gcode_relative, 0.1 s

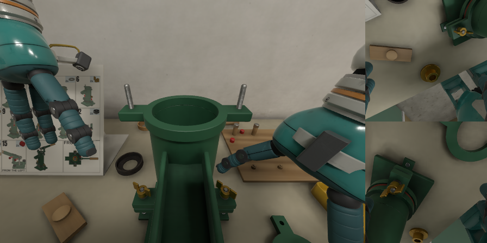R 294 -107 115, -1 31 -95, -88 -46 -13, 126, tips 0 -75 146, 12 74 147, -12 74 147. L 352 183 188, -25 -15 -95, -41 -88 25, 126, tips 0 75 145, 12 -74 147, -12 -74 147. Base. Head 0 30. Camera 199 0 310, 87 0 -50, 0 -100 0

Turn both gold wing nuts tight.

T2 G91 G1 X-0.2 Y-6.3 Z-13.1 A0.3 B1.4 C2.7 S126.1
